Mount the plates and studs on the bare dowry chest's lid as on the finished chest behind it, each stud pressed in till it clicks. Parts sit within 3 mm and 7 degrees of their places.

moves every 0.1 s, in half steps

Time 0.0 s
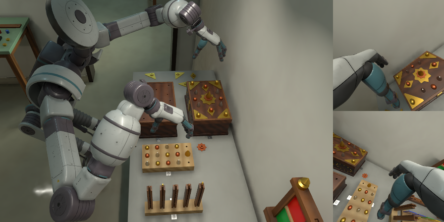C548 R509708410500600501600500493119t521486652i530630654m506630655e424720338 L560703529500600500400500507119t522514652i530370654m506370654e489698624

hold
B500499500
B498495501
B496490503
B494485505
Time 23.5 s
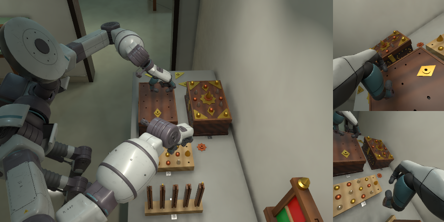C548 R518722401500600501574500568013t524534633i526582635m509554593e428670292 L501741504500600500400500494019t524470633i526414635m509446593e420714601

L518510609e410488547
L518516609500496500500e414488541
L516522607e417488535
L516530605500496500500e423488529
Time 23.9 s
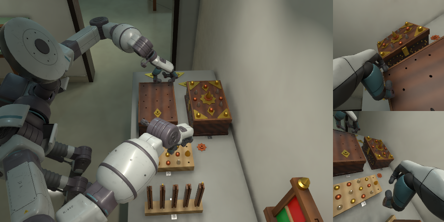C548 R518722401500600501574500568013t524534633i526582635m509554593e428670292 L504744527500600500400500492020t524470633i526414635m509446593e402711609

L516538603
L514552597500496500500
L515562591
L511576576500496498500
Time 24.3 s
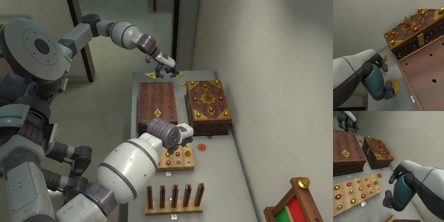C548 R518722401500600501574500568013t524534633i526582635m509554593e428670292 L507754547499600500401499490020t524470633i526414635m509446593e389710614

L508588560
L505590540500498498500
L503578522500498500500
L502554508500498500500
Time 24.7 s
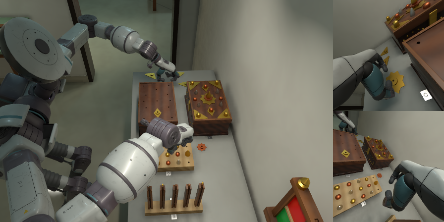C548 R518722401500600501574500568013t524534633i526582635m509554593e428670292 L508772557500600500401499488020t524470633i526414635m509446593e384713614

hold
L500504500
hold
hold
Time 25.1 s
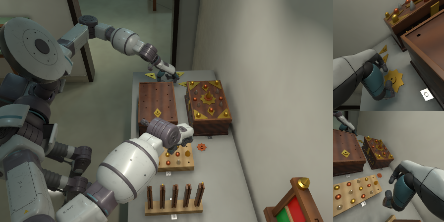C548 R518722401500600501574500568013t524534633i526582635m509554593e428670292 L509775557500600500401500488020t524470633i526414635m509446593e384713614

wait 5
L500498498
hold
hold
hold
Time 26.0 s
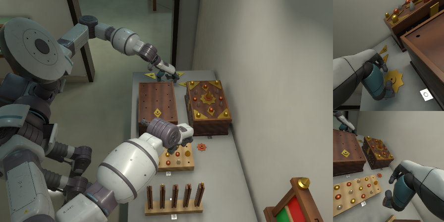C548 R518722401500600501574500568013t524534633i526582635m509554593e428670292 L509774557500600500401500488020t524470633i526414635m509446593e384713614

L498518502
L496534502
L496542500e500502500
L500536500
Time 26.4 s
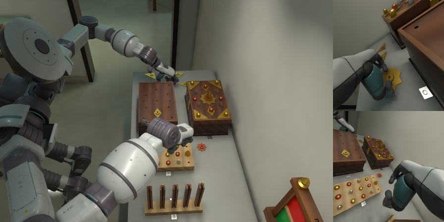C548 R518722401500600501574500568013t524534633i526582635m509554593e428670292 L508780557500600500401500488020t524470633i526414635m509446593e384714614

L500522500
hold
Li499500501
hold
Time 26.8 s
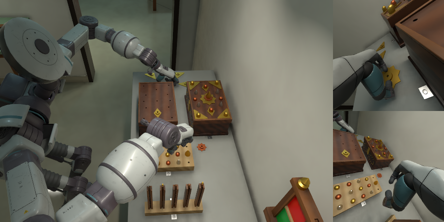C548 R518722401500600501574500568013t524534633i526582635m509554593e428670292 L508782557500600500401500488020t524470633i525414634m509446593e384714614

L500504500
L502498502
L506492502t500498500i500501501
Lt500495500i500504500
L502496500i501505500
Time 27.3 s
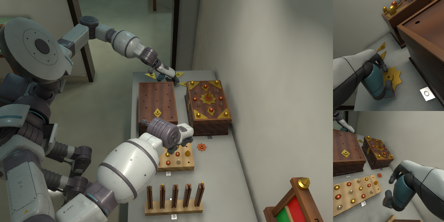C548 R518722401500600501574500568013t524534633i526582635m509554593e428670292 L509781557500600500401500488017t524468633i525415635m509446593e385714614

Lt500501500i501505500
Li501505500
Li500505500
Li500505500
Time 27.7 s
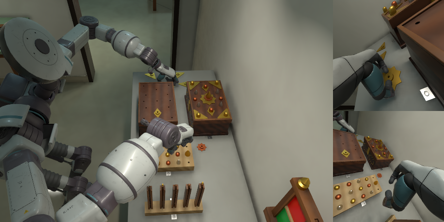C548 R518722401500600501574500568013t524534633i526582635m509554593e428670292 L509781557500600500401500488015t524469633i526421635m509446593e385714614

Lt500499499i500501499
Lt500496499i500502498m500500498
Lm500500497
Lt500495499i500504499m500500496
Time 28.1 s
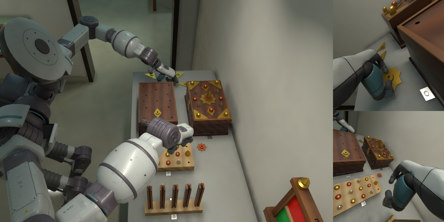C548 R518722401500600501574500568013t524534633i526582635m509554593e428670292 L509781557500600500401500488013t524467633i526422635m509446591e385714614

Li501506498m500500496
Lt500496499m500500496
Lt500495498i501507497m500500497
Li501508497m500500497
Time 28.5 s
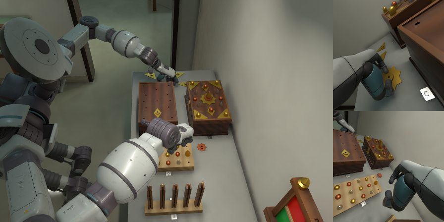C548 R518722401500600501574500568013t524534633i526582635m509554593e428670292 L509781557500600500401500488012t524466634i526421636m509446586e385714614

L500498500
L500480500t501494497i502509496m500499498
L500454498
L500422496t500491496i502511495m500500498
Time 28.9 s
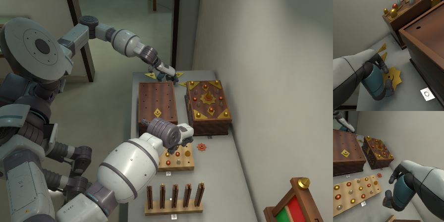C548 R518722401500600500574500568013t524534633i526582635m509554593e428670292 L509777557500600500401500488013t525466634i526422636m509445584e385713614

L500398494500502500500
L498388488t500490496i502512495m500500498
L497386480500502500500
L493390468500502500500t501489495i503513494m500499498e518480499
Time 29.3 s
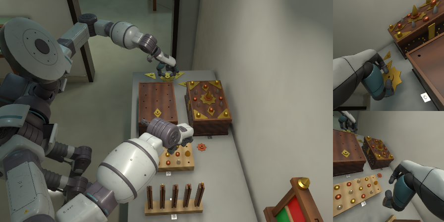C548 R518722401500600500574500568013t524534633i526582635m509554593e428670292 L508756554500600500401500489012t524466634i526422636m509445582e386710614

L490392458500502500500e528480495
L488400442500502500500t501488494i502514492m500500498e540486491
L485412425
L481434411500502502500
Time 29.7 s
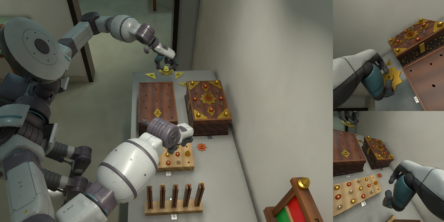C548 R518722401500600500574500568013t524534633i526582635m509554593e428670292 L506736543500600500401500490012t524466634i526422636m509445580e393707613

L478452401500504502500
L476474393
L474490389500502500500e575504471
L474510389e575510469
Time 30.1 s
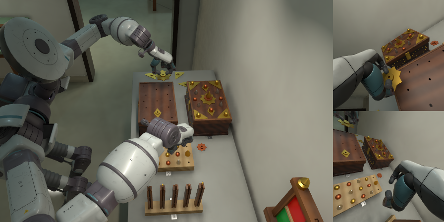C548 R518722401500600500574500568013t524534633i526582635m509554593e428670292 L501730522500600500400500492012t524466634i526422636m509445580e407708608

L474524393500502500500e575516463
L476542397e573526461
L479550405500504502500e568528460
L483554429e547530470
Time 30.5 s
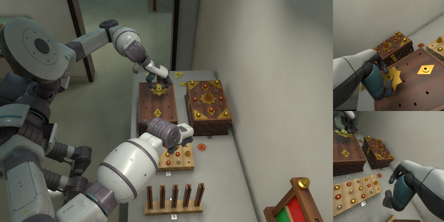C548 R518722401500600500574500568013t524534633i526582635m509554593e428670292 L496737501500600500400500493012t524466634i526422636m509445580e422713600

L488548454e527526483
L493530480
hold
L500498500
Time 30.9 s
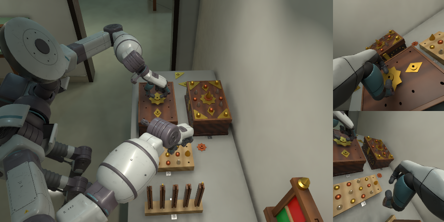C548 R518722401500600500574500568013t524534633i526582635m509554593e428670292 L494744495500600500400500494012t524466634i526422636m509445580e426716597

hold
R500500500
hold
hold
L500508500500502500500
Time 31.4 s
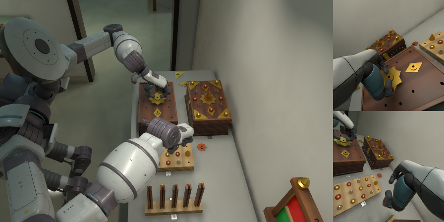C548 R518722401500600501574500568013t524534633i526582635m509554593e428670292 L494744494500600500400500494012t524466634i526422636m509445580e426716597

L498518502500504500500
L498522502
L500516500
L500508498
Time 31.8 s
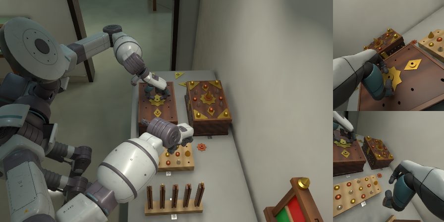C548 R518722401500600501574500568013t524534633i526582635m509554593e429670292 L494748495500600500400500496012t524466634i526422636m509445580e424718598

hold
L500502500
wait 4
Lt500494497i501507497
L500500500t501500500i500501500
Lt500501500i500499500
L502496502
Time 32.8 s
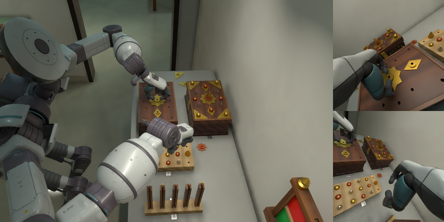C548 R518722401500600501574500568013t524534633i526582635m509554593e429670292 L494748495500600500400500496013t525467634i526422636m509445580e424718598

L505478514500504498500t500502500i500498500
L513460532500510498500t499503500i499494500m500501504
L524466567500516500500t500506500i499492499m500500507
L533486595498520502500t500499499i500498499m500501509e412474549
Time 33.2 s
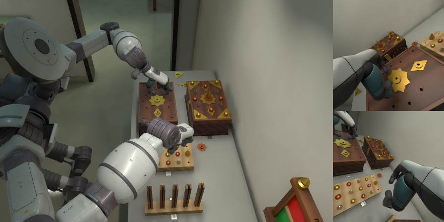C548 R518722401500600501574500568013t524534633i526582635m509554593e428670292 L497742501500600501400500502019t524470634i525416636m509446583e419715602

L538504611498524500500t500496499m500500508e400476548
L540508614498524500500m500500506e408480541
L540514614500524500500t500497500
L540518612500524498500i500501500m500500502
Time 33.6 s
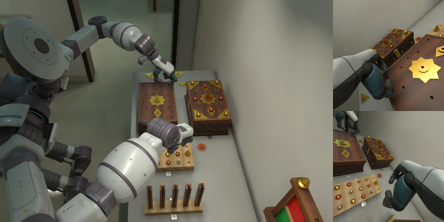C548 R518722401500600501574500568013t524534633i526582635m509554593e428670292 L505744524499600500402499519015t524467633i526417635m509446592e401711610

L540522610498524498500
L538524609498524500500
L538528609500524500500
L540530608500524498500
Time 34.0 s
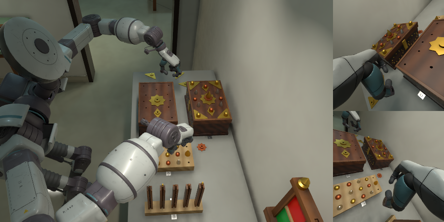C548 R518722401500600501574500568013t524534633i526582635m509554593e428670292 L513749547499600500407499536013t524466634i526418635m509446593e392710613

L540534606500524498500e494498502
L538538605500524498500
L536544603502524500500
L534550599502524500500
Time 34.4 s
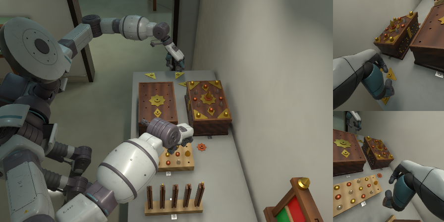C548 R518722401500600501574500568013t524534633i526582635m509554593e428670292 L521756569500600500415500552013t524466634i526418635m509446593e392712613

L535560593500524500500
L531568585500522498500
L522570561502520498500
L513562536502516500500
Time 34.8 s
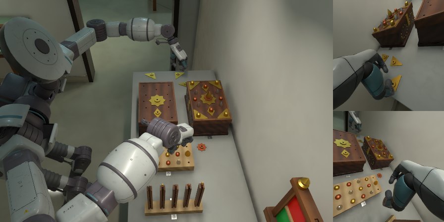C548 R518722401500600500574500568013t524534633i526582635m509554593e428670292 L527770586500600499424501565013t524466634i526418635m509446593e398718610

L505538514
hold
hold
hold
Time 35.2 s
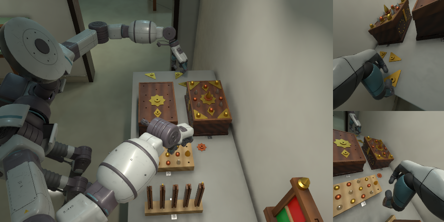C548 R518722401500600501574500568013t524534633i526582635m509554593e429670292 L528774588500600499427500568013t524466634i526418635m509446593e400720609

hold
L500502500
hold
hold
hold
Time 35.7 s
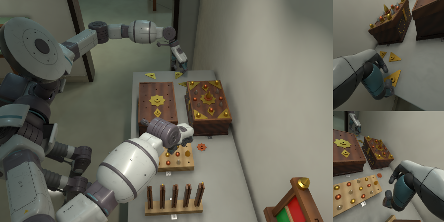C548 R518722401500600501574500568013t524534633i526582635m509554593e429670292 L528774588500600500427500568013t524466634i526418635m509446593e400720609

L498518502500502500500e500498500
L498536502
L500546502
L500542502
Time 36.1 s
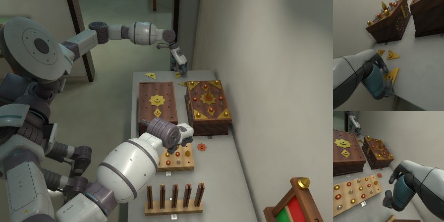C548 R518722401500600501574500568013t524534633i526582635m509554593e428670292 L527779589500600500427500569013t524466634i526418635m509446593e400721609

L500524502
L498510500
hold
hold
L500500500
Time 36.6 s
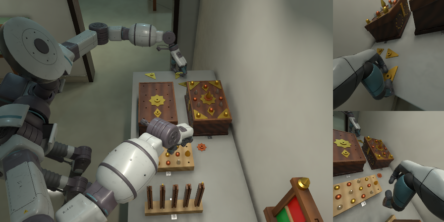C548 R518722401500600501574500568013t524534633i526582635m509554593e429670292 L527782589500600500427500568013t524465633i526419634m509446593e400721609

L502492498i500500501
L502490498t500496500i500504501
hold
Lt500496500i501505500
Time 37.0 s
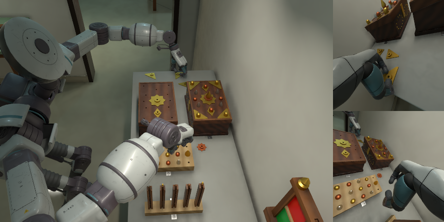C548 R518722401500600501574500568013t524534633i526582635m509554593e429670292 L528781588500600500427500569009t524463633i526421636m509446593e400721609

Li501505500
Lt500498500i501505500
Li501505500
Lt500499499i500502499
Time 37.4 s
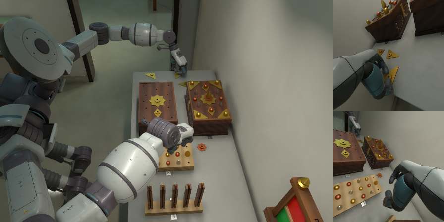C548 R518722401500600501574500568013t524534633i526582635m509554593e428670292 L528781588500600500427500569006t524462634i527425636m509446593e400721609

Lt501495496i501506496m500500497
Lt501490494i501509494m500501496
Lt501488494i502510494
Lt501486495i502512495m500500496
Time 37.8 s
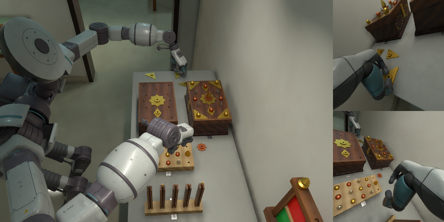C548 R518722401500600501574500568013t524534633i526582635m509554593e429670292 L528781588500600500427500569006t524462633i527426635m509447589e400721609

Lt501488496i502510496m500500496
Lt500492497i501507497m500500496
Lt500494497i501506497m500500496
L500498500m500500496
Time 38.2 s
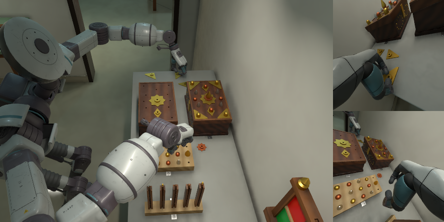C548 R518722401500600501574500568013t524534633i526582635m509554593e428670292 L528781588500600500427500569005t524462634i527426636m509446584e400721609

L500480498t501494497m500500496
L496458494m500499497
L483438479t501493497m500499498
L467428461m500498498
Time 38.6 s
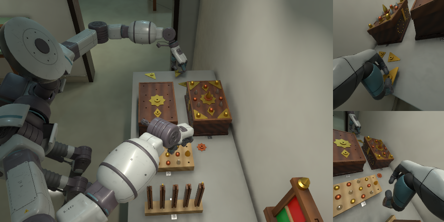C548 R518722401500600501574500568013t524534633i526582635m509554593e429670292 L526774587500600500427500568006t524462634i527426636m509445580e399719610

L454428444t501492496i502507496e457462518
L446432436500498500500t501491496i502509496
L443440430t501489495i502510495
L441446426t501488495i501511494
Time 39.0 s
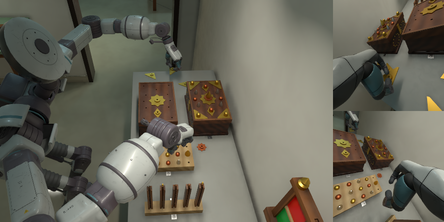C548 R518722401500600501574500568013t524534633i526582635m509554593e429670292 L516760574500600501426500568006t524462634i527426636m509444579e389712613

L439452424t502487494i502512493
L439452424
L437454424
L437458422498498502500t501487494
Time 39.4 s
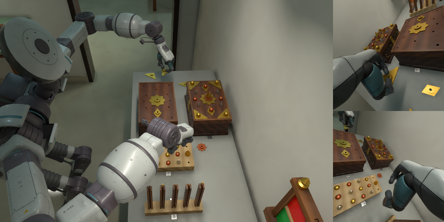C548 R518722401500600501574500568013t524534633i526582635m509554593e429670292 L503750558501600501426500568006t525462634i527426636m509444579e381707615

L435462420
L437464420
L435468420
L435474418
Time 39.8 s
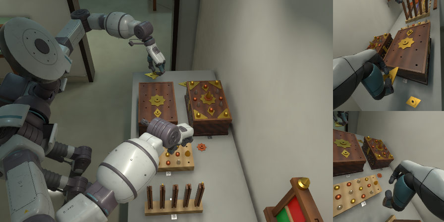C548 R518722401500600501574500568013t524534633i526582635m509554593e429670292 L490742541500600501426500567006t524462634i527426636m509444579e376704616

L433482417
L435494422
L448512438498498500500
L467526459
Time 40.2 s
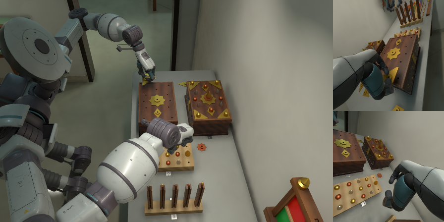C548 R518722401500600501574500568013t524534633i526582635m509554593e429670292 L477741525501600501425500566006t524462634i527426636m509444579e373703617

L485522481
hold
L500500500
hold
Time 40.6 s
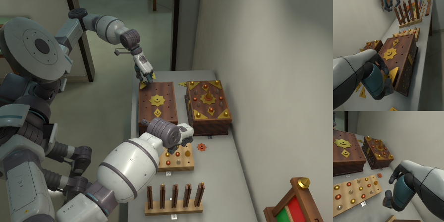C548 R518722401500600501574500568013t524534633i526582635m509554593e429670292 L475744523500600500425500566006t524462634i527426636m509444579e373703617

hold
L500500500
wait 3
L500512498
L500522498500498500500
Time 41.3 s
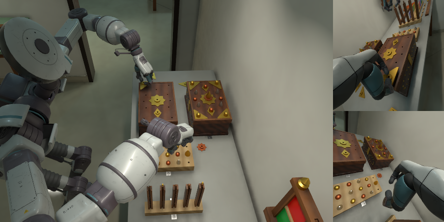C548 R518722401500600501574500568013t524534633i526582635m509554593e429670292 L475746523500600500425500566006t524462634i527426636m509444579e373703617

L500524500
L500518502
hold
hold
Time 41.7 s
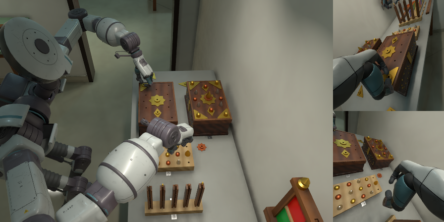C548 R518722401500600501574500568013t524534633i526582635m509554593e429670292 L475749523500600500424500566007t524462634i527426636m509444579e372704617

L500502500
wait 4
Lt501493497i501506497
L500500500t500499500i500501500
Lt500501500i500499500
L500496502500498500500
L500480510500496500500t500502500i500498500
L501466524502490500500t500503500i499495500m500501504
